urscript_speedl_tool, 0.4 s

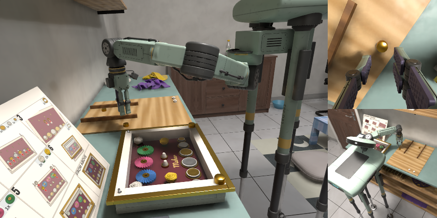R -187 294 818, 1 100 0, 58 -1 -81, 35. Base. Camera 383, -2 35 94, 100 5 0

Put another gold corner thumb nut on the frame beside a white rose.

speedl(in_tool([-0.002, -0.001, 0.033, -0.01, 0.00, -0.01]), a=5)
rq_move(181)
set_base([0.000, 0.000, 0.000])
